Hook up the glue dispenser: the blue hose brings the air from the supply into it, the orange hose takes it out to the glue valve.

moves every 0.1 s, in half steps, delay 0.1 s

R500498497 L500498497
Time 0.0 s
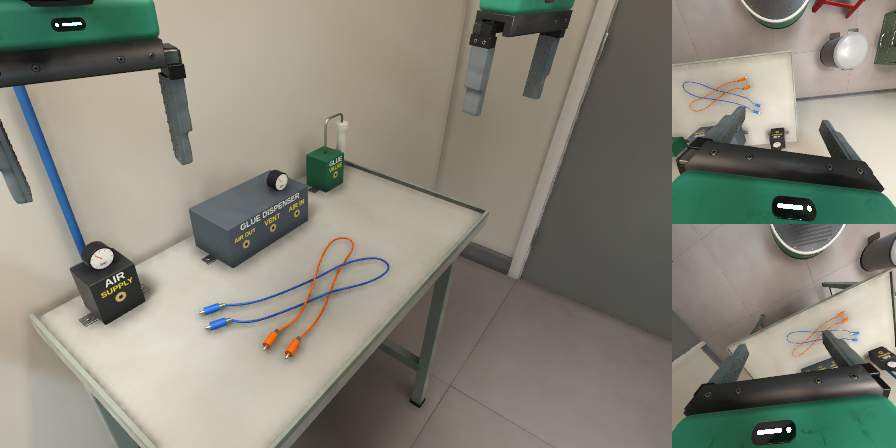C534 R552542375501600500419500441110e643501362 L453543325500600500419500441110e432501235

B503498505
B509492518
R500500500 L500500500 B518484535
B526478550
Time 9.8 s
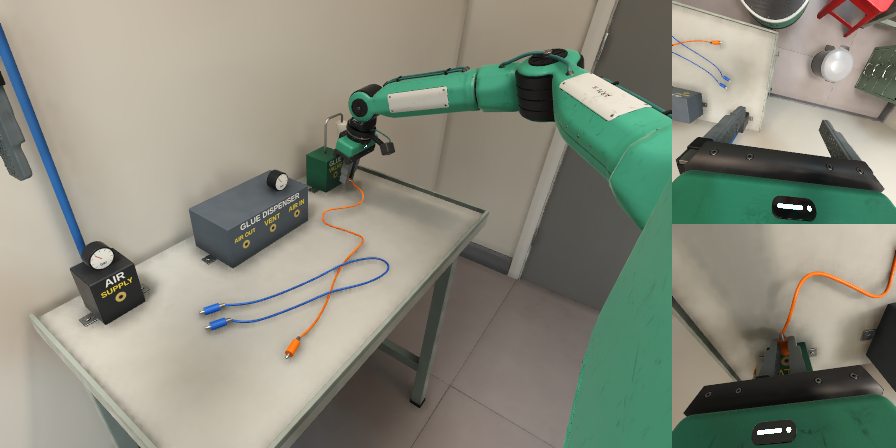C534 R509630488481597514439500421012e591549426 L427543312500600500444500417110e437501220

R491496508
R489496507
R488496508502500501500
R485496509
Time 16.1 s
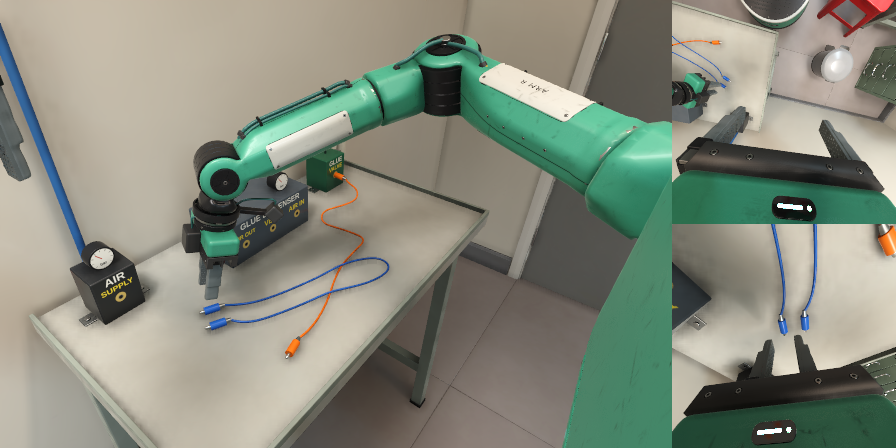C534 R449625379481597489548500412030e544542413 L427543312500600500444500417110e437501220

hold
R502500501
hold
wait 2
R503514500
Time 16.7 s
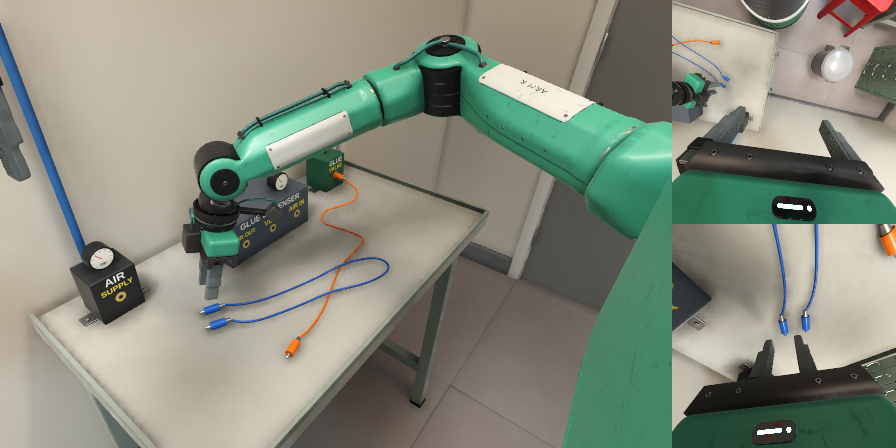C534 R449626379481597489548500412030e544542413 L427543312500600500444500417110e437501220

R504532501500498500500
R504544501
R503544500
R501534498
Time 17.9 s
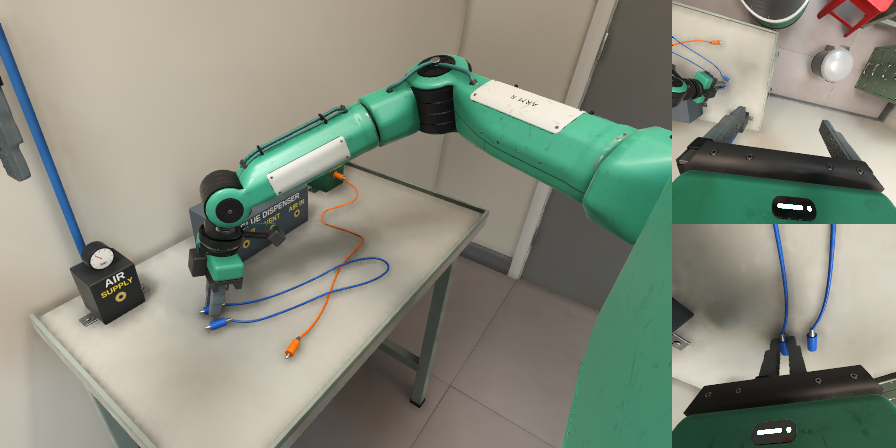C534 R449638379481598489549500413012e543549413 L427543312500600500444500417110e437501220

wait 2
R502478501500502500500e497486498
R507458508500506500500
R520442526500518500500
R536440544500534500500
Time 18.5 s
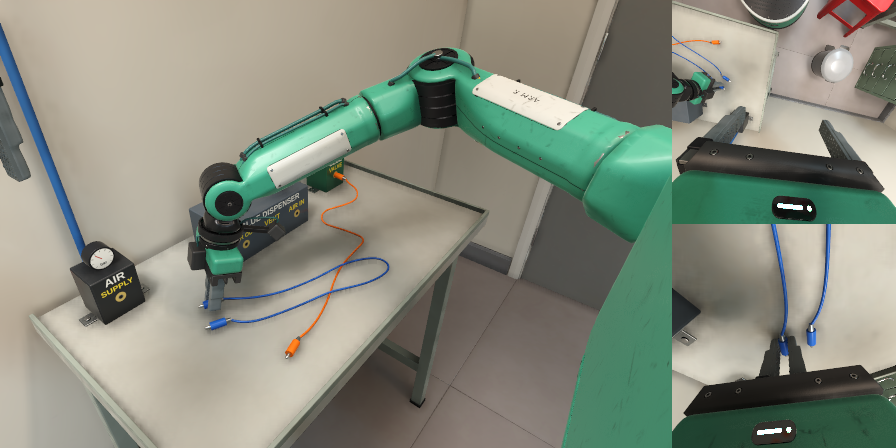C534 R450632380481598489546500411013e546544414 L427543312501600500444500417110e437501220

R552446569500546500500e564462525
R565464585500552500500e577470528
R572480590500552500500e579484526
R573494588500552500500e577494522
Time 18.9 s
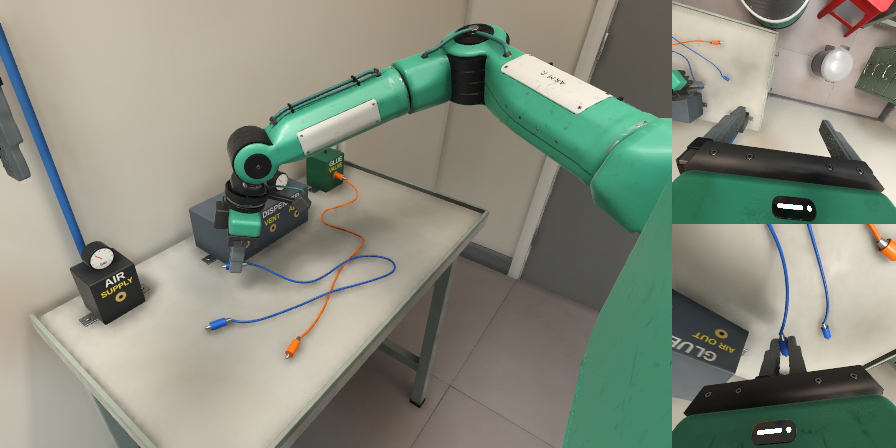C534 R462622396478597497512500401012e562538420 L427543312500600500444500417110e437501220

R573498591502552501500e575494518
R573502591502550501500e570498515
R572508593500552500500e564506512
R563514591500550500500e549512509
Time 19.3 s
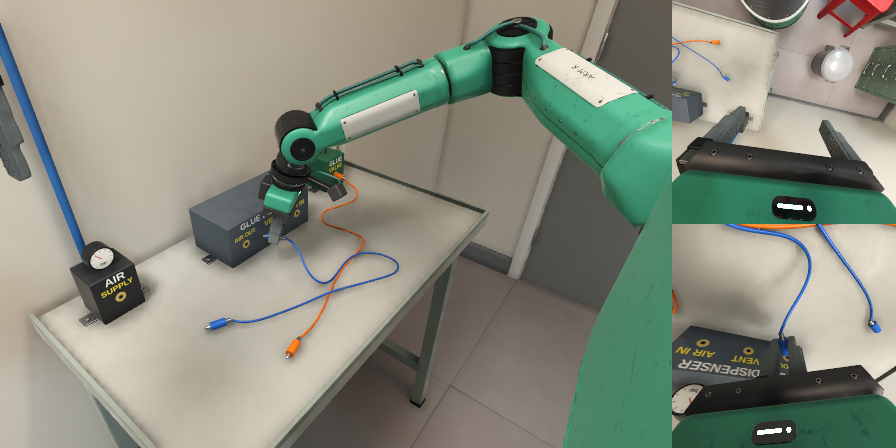C534 R477623417478597506473500404012e579537424 L427543312500600500444500417110e437501220

R551520584501546498500e532510505
R539524569503538500500
R526522548502528501500
R518516532500518500500
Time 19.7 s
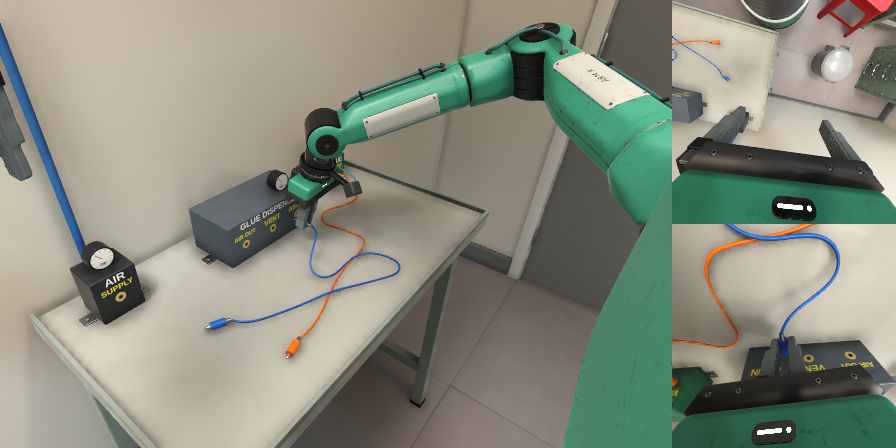C534 R487628434481597513444500417012e585540425 L427543312500600500444500417110e437501220

R509506515500508500500
hold
hold
hold
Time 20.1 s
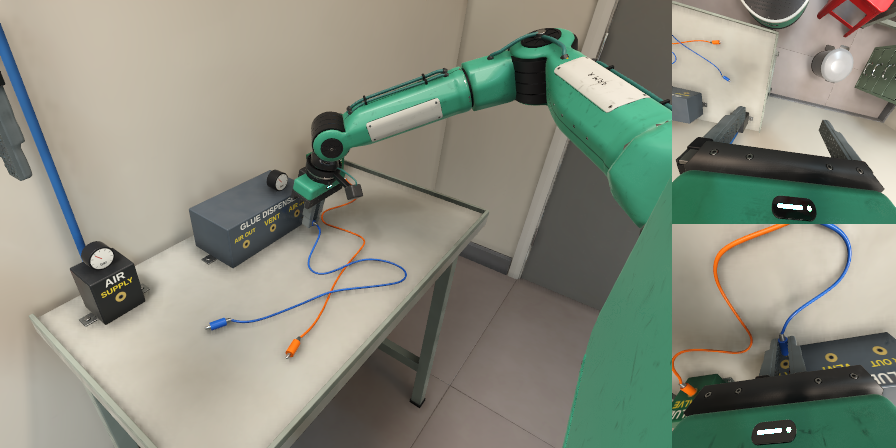C534 R489630438481597514439500420012e586541425 L427543312500600500444500417110e437501220

hold
hold
R498498496
hold
hold
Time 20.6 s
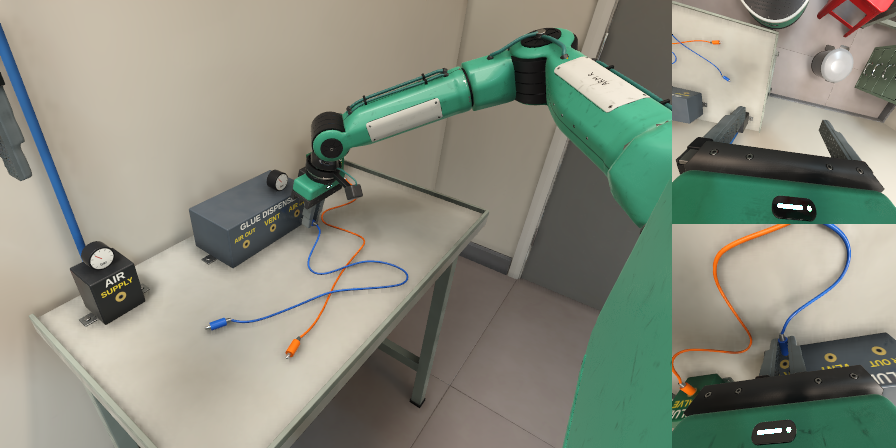C534 R488630437481597514440500420012e586541425 L427543312500600500444500417110e437501220

R502496497
hold
R500496503
R498496509
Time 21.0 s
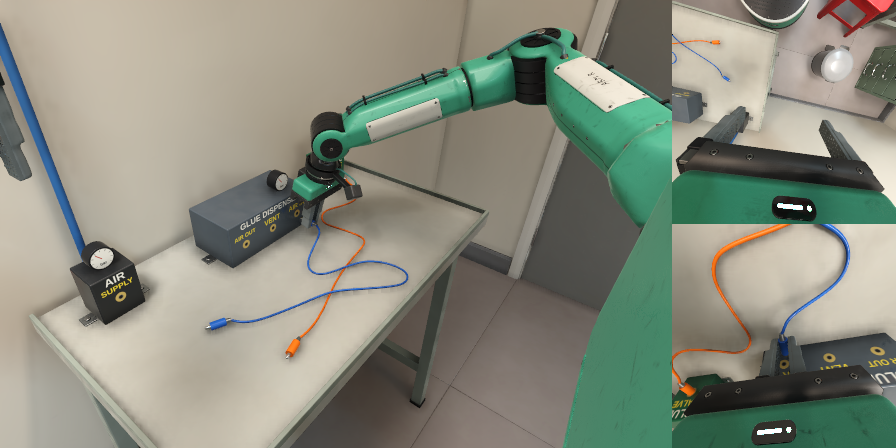C534 R488629437481597514440500420012e586541425 L427543312500600500444500417110e437501220

R496498512
R496498512
R493496509
R491496508
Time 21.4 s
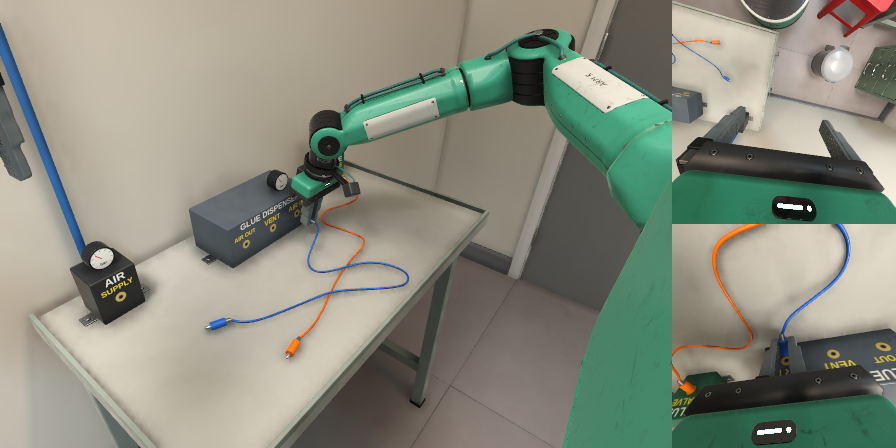C534 R487629440481597514440500420012e584541425 L427543312500600500444500417110e437501220

R488496508
R488498508
R485498509
R483496512502502501500
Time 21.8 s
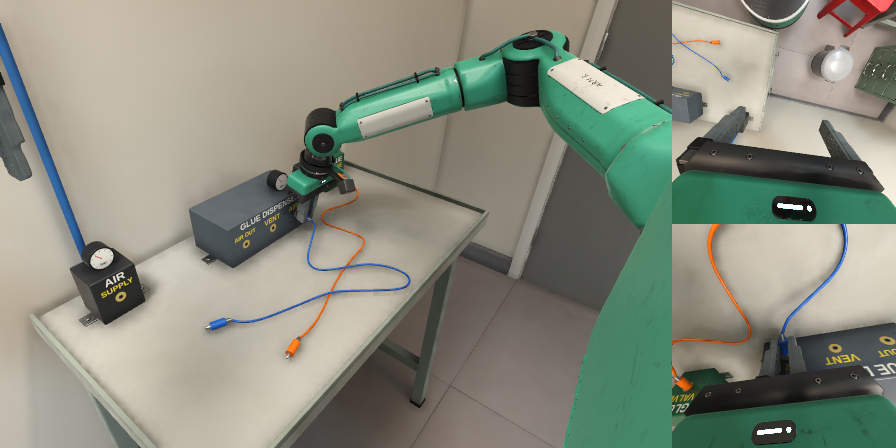C534 R485629442482597514440500420012e582542425 L427543312500600500444500417110e437501220

R478496515e472496496
R475496519
R476496517
R479496517
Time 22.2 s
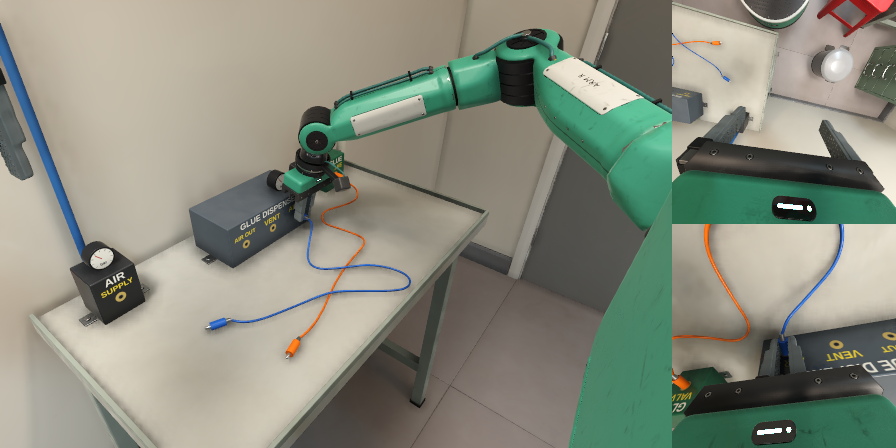C534 R484629443484598513439501421012e579541424 L427542312500600500444500417110e437501221

hold
hold
R489496507
R499496502
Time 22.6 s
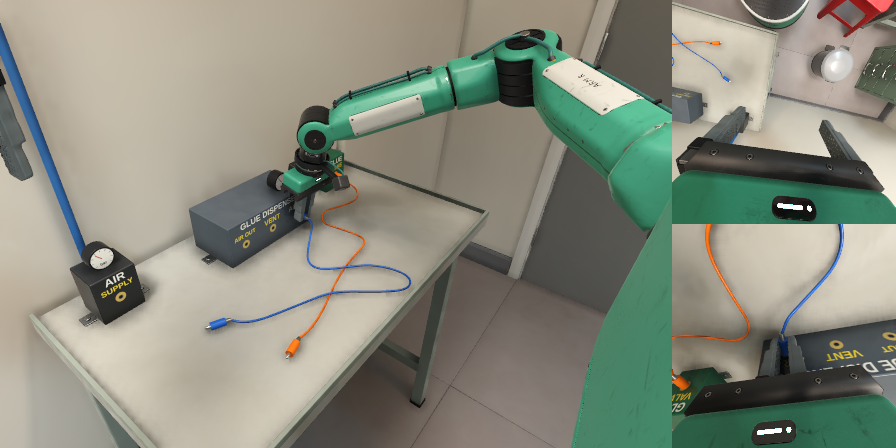C534 R484629443485598512439501421012e579541424 L427543312500600500444500417110e437501221

R502496497
R505496494
hold
hold
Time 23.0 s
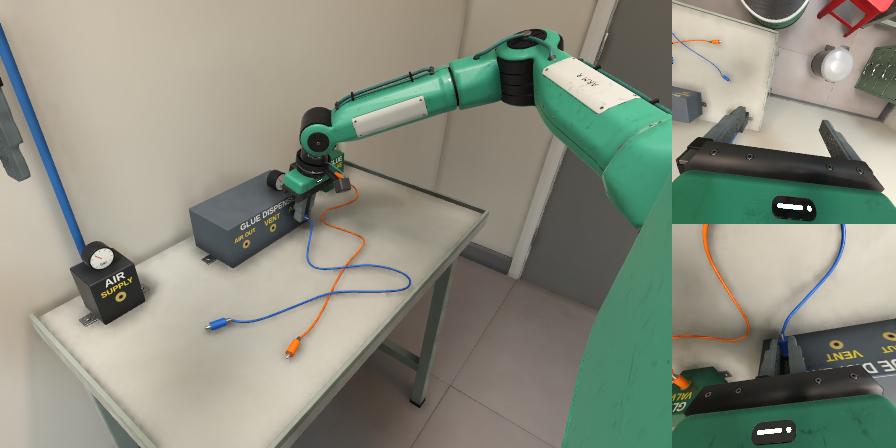C534 R484629443482597514439501421012e581541425 L426543312500600500444500417110e437501220

hold
hold
R501496496500500500518
R500496497
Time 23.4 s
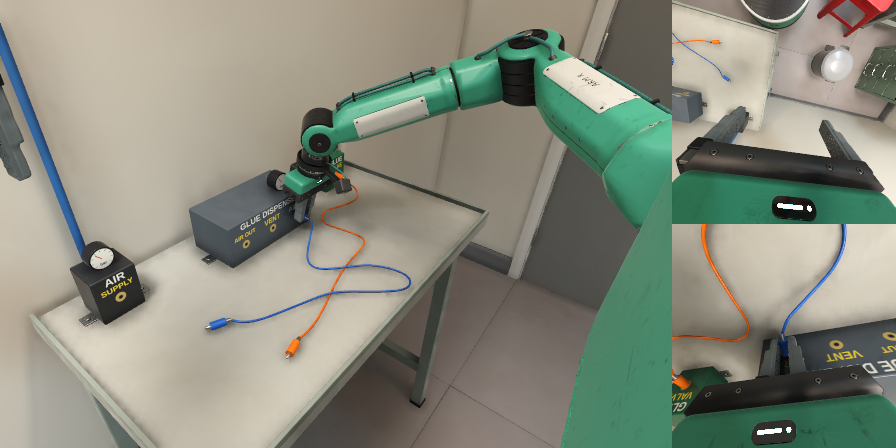C534 R484630443482597515439500421012e581541425 L427543312500600500444500417110e437501220

hold
hold
hold
hold
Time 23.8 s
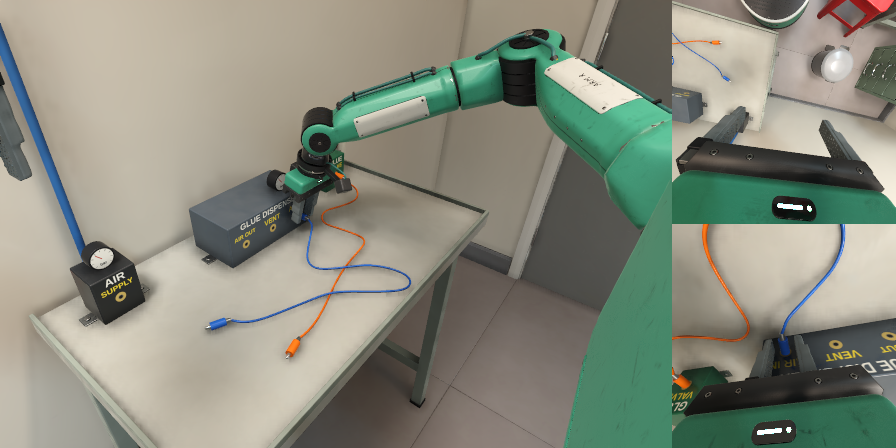C534 R484629443482597514439500421030e581541425 L427543312500600500444500417110e437501220

hold
hold
R505478491500498500500
R505460478500492500500
R498456448500478500500
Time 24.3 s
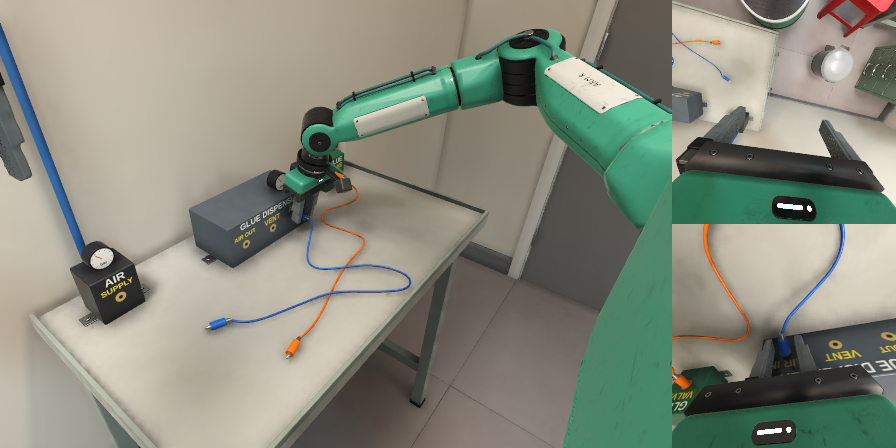C534 R484627442482597514440500420030e583540425 L427543312500600500444500417110e437501220

R488466419500464500500e497484498
R470482397500454500500e474482495
R454492387500450500500
R447498387501448498500
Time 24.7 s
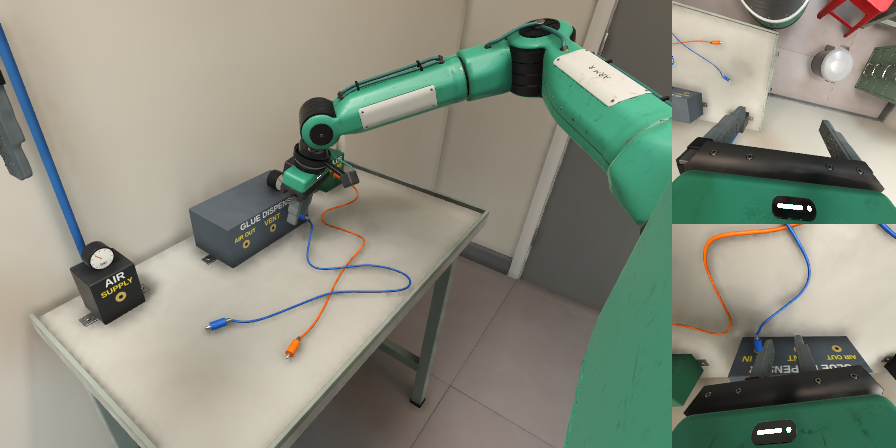C534 R480621424478597509465500406030e579536424 L427543312500600500444500417110e437501220

R444500387500448497500e430502488
R444502390498448499500e426502484
R444504390500448500500e425504482
R444506390500448500500e421512478
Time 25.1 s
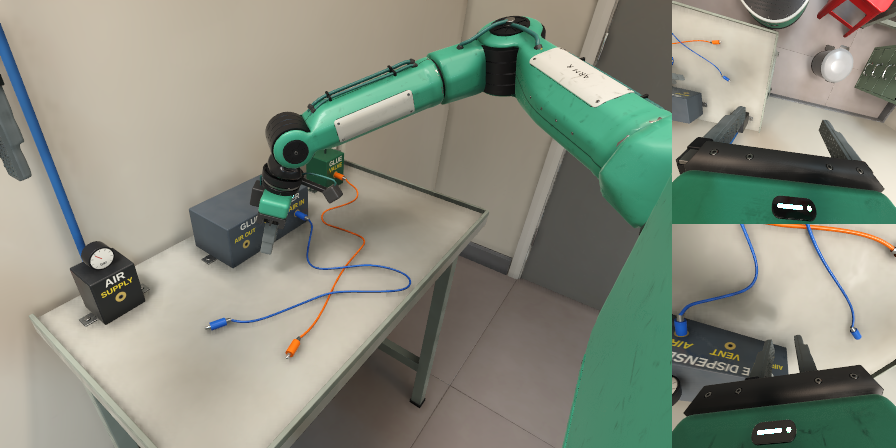C534 R468622400478597500504500400030e564537421 L427543312500600500444500417110e437501220

R446506391498450499500e417512473
R453510404498456499500e427514473
R462512422500462500500e440516476
R473510440499472502500e451516479
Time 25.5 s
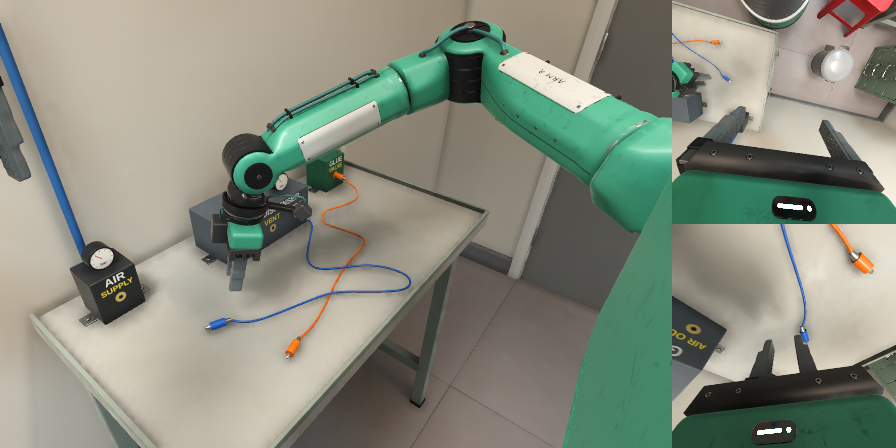C534 R457624377480598492539500408030e548539415 L427543312500600500444500417110e437501220

R483506461499482502500
R492502481
hold
R503498500500500500500
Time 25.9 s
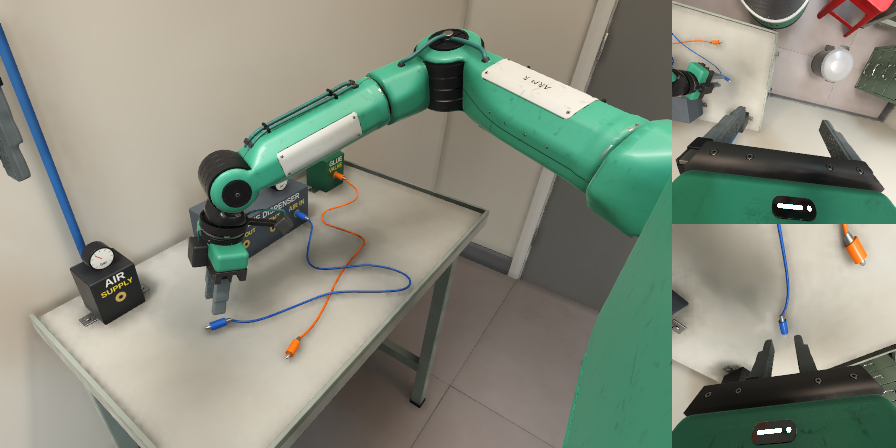C534 R453625370481598489549500413030e545540413 L427543312500600500444500417110e437501220

hold
R501502498
R501516498
R503532500
R503542500
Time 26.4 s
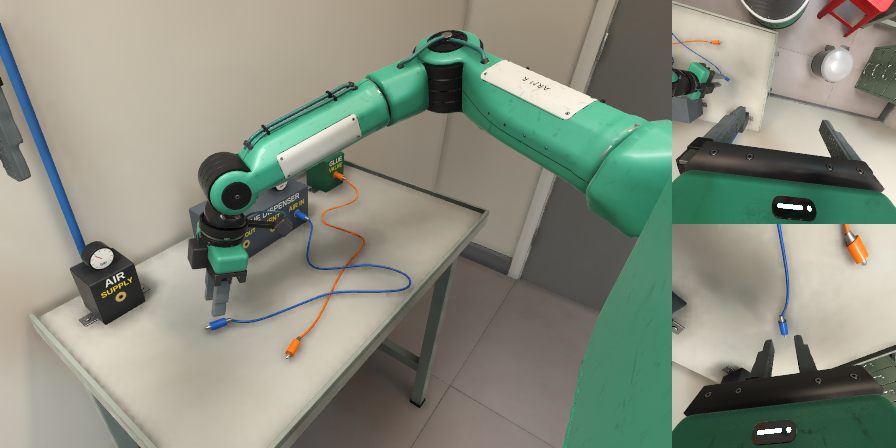C534 R454628370481598489549500413030e544542413 L427543312500600500444500417110e437501220

R503544500
R503536500
R500522500
R501510498e491506495
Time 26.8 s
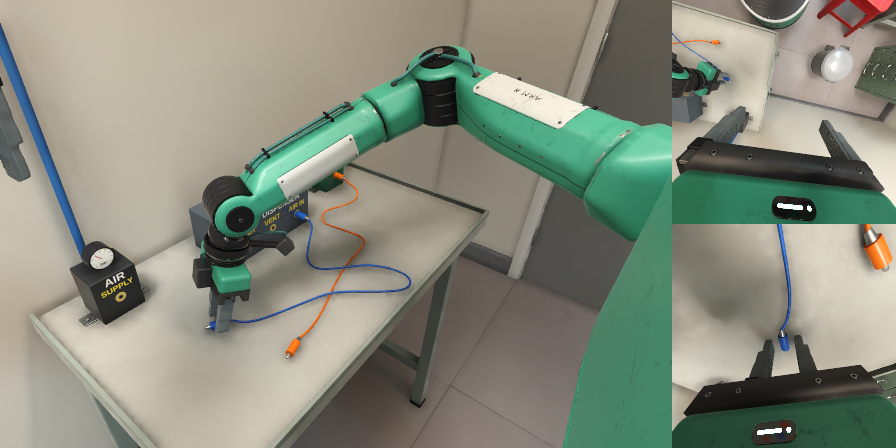C534 R454637370481598489549499413030e543547413 L427543312500600500444500417110e437501220

Re497498498
hold
R503500500500500500470
hold
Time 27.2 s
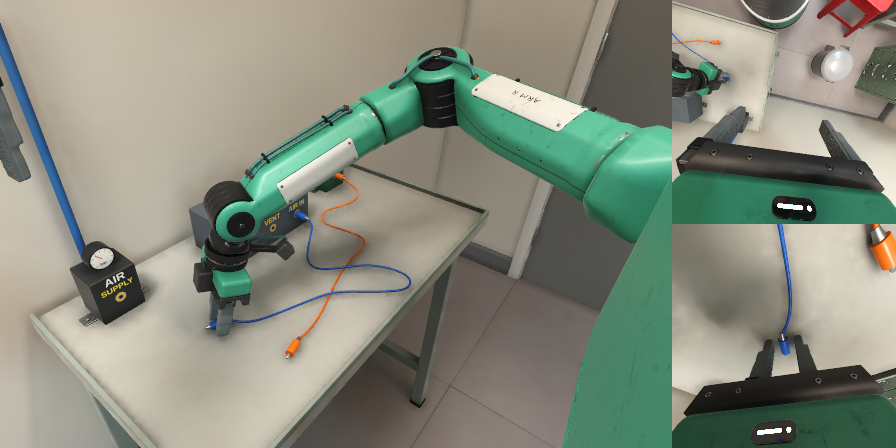C534 R454638370481598489549500413026e542546412 L427543312500600500444500417110e437501220

hold
hold
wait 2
R498478499500504500500
R491458498500512500500
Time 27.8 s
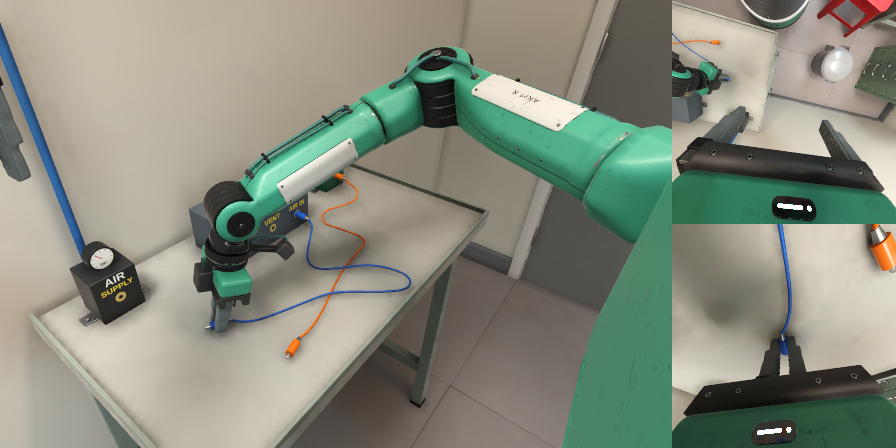C534 R454637370481598489549500413012e543546412 L427543312500600500444500417110e437501220

R471450498500532500500
R453456496500554500500e458474472
R432470492502568501500e440476457
R422482492502574501500e428484446
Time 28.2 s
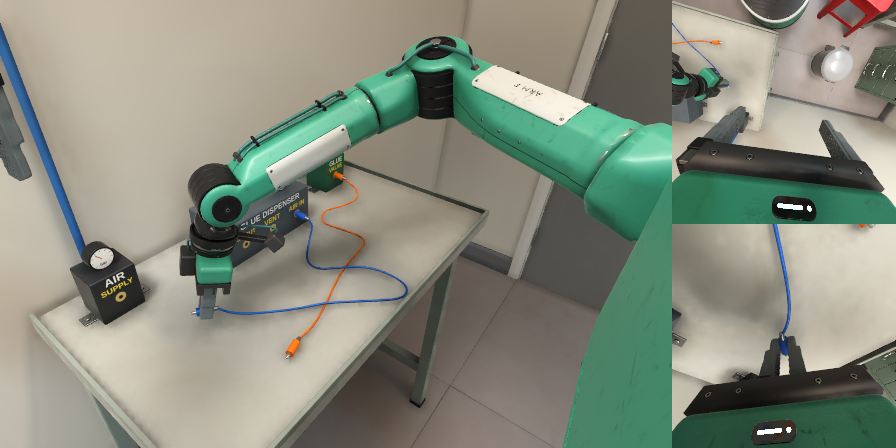C534 R446628370479598495521500402012e535540407 L427543312500600500444500417110e437501220

R422496492502576501500
R423502495502576501500
R432508499500566503500
R442508502500556503500e443518442
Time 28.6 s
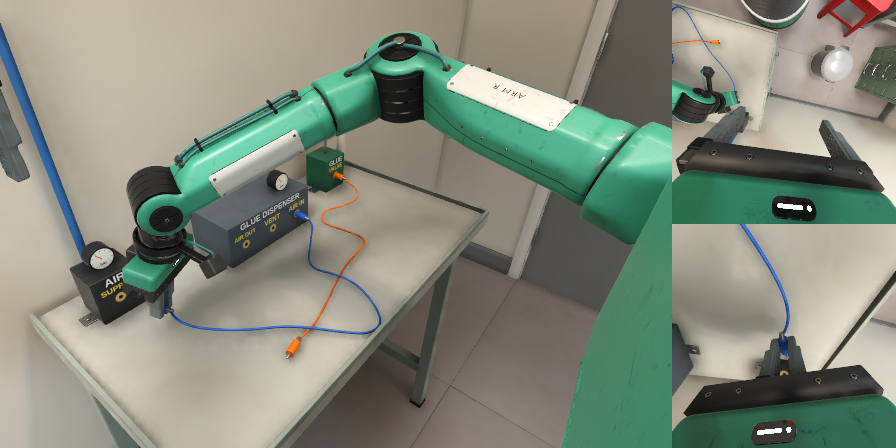C534 R428628368480598508465501406012e520541394 L427543312500600500444500417110e437501220

R459506503500542500500
R475504503500528500500
R489504504500514503500
hold
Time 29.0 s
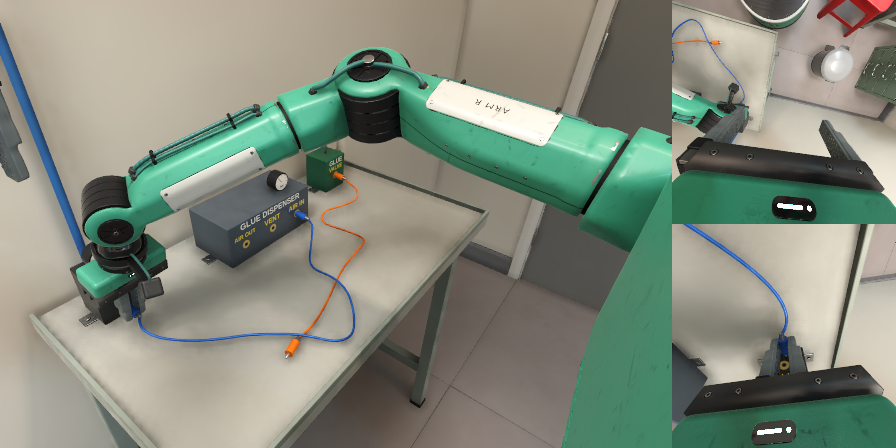C534 R420630369483598514440501420012e514543387 L426543312500600500444500417110e437501220

R503498500500500500500
hold
hold
hold
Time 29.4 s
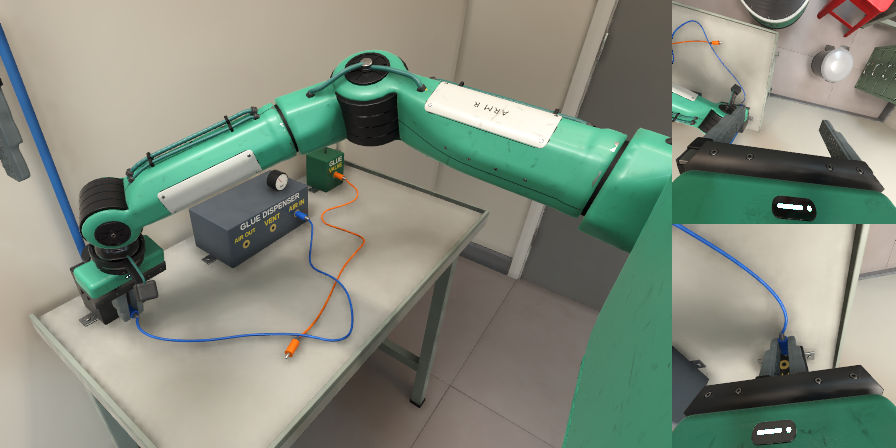C534 R419630369483598514440501420012e514543387 L427543312500600500444500417110e437501220

hold
R503498502
R505498504
hold
hold
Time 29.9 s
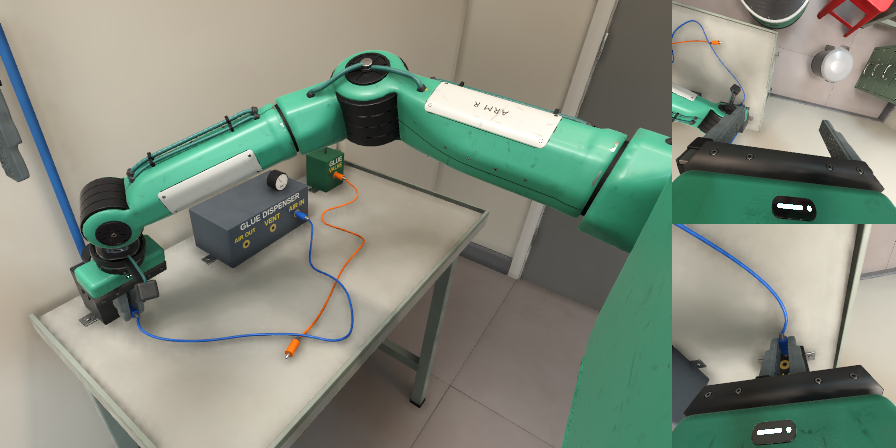C534 R420630369483598514440501420012e514544387 L427543312500600500444500417110e437501220

hold
R502496507
R499496514500502500500
R496496515
R493496512
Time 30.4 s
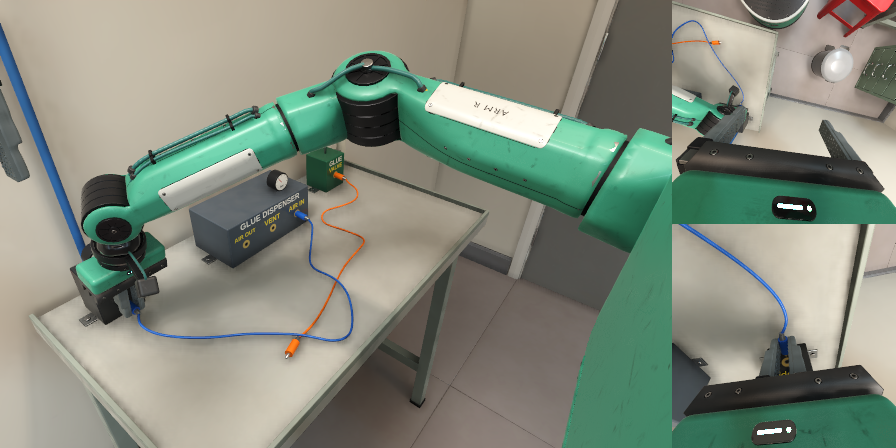C534 R419630372483598514439501421012e514544387 L427543312500600500444500417110e437501220

R493496509
R493498509
R491498508
R488498511
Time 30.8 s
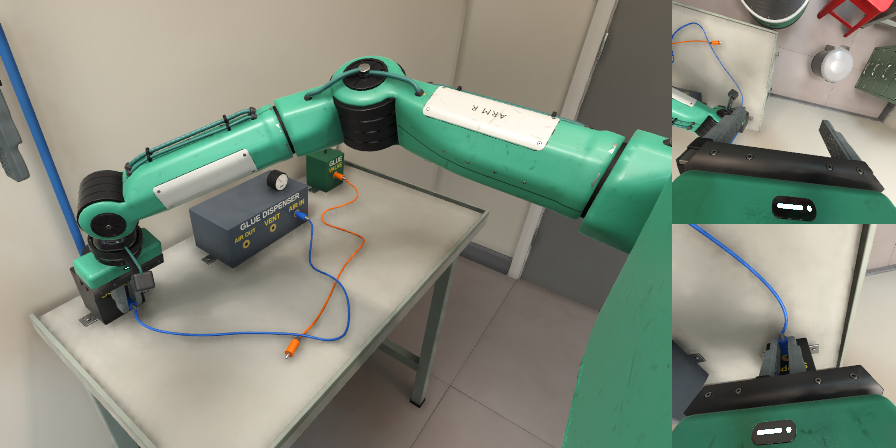C534 R416630374483598514439501421012e513546386 L427543312500600500444500417110e437501220

R487498513
R484498518500500503500
R480498522
R477498523
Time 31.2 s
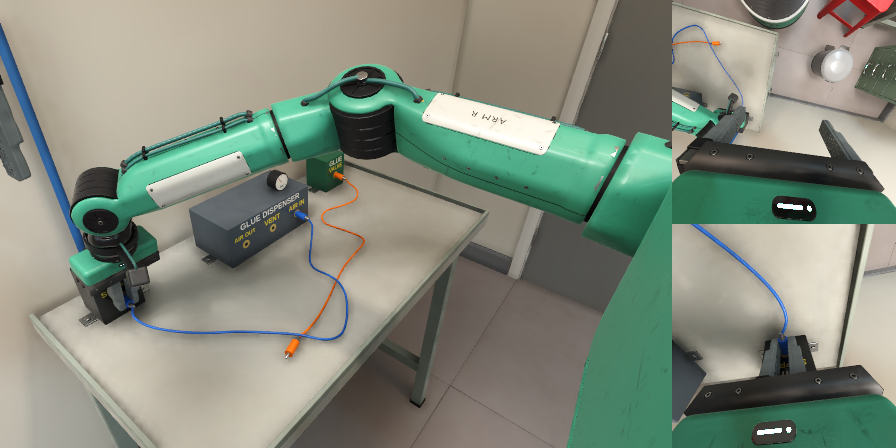C534 R415630375485598512439500420012e511548384 L427542311500600500444500417110e437501220

R481498521
hold
hold
R493498512
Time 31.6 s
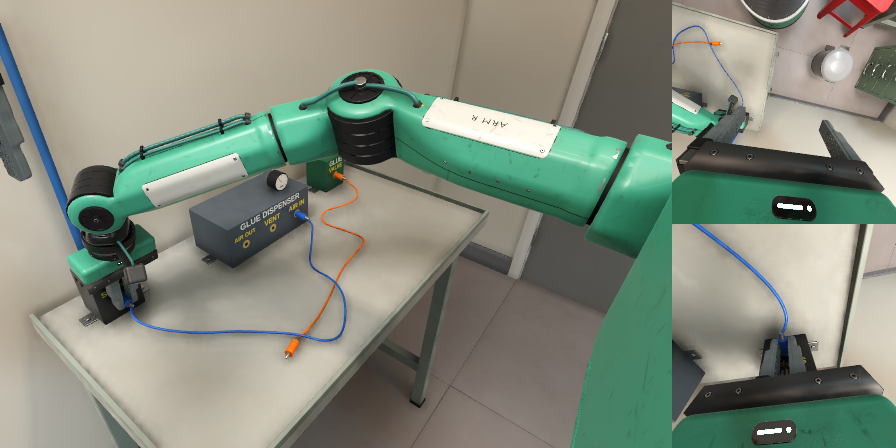C534 R415630375486598512439501420012e511549383 L427543311500600500444500417110e437501221

R501498506e508484509
R504498501
R507498498
hold
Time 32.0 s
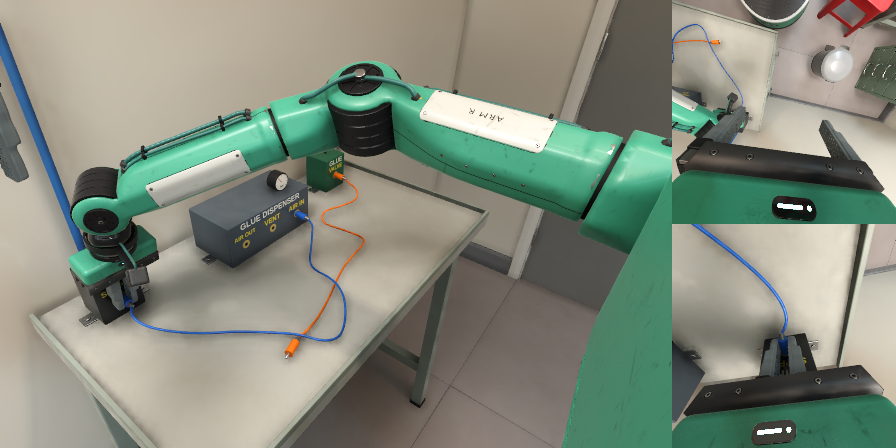C534 R415630375483598513439500421012e512546385 L426543312501600500444500417110e436501220

hold
hold
hold
hold
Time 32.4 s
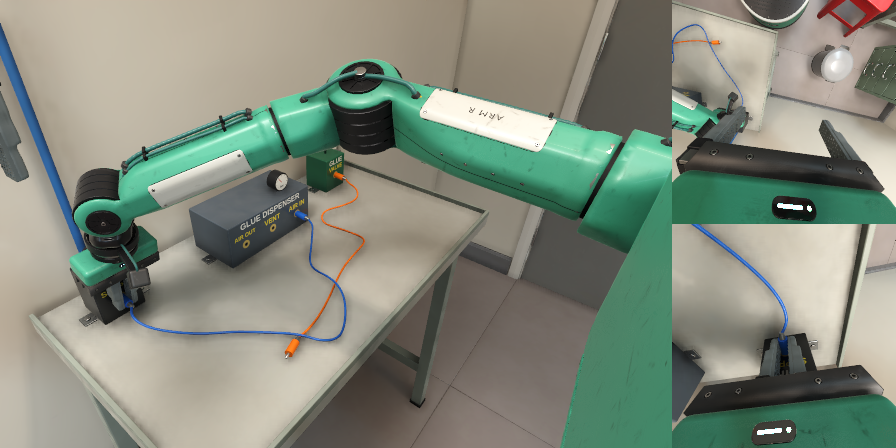C534 R415630375482597514439500420012e512546385 L426543312501600500444500417110e437501220

R504498501500500500518
R503498502
hold
hold
hold
